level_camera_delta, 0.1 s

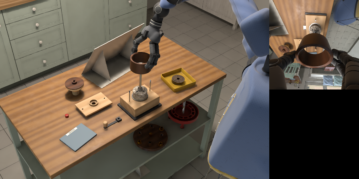R 48 947 1364, -34 91 -26, 61 1 -79, 107, tips 0 -66 177, 15 64 178, -15 63 178. Camera 2122, 1 64 76, 100 -1 0

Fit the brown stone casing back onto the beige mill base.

R500545501500500500485t500507501i500494500m500495500
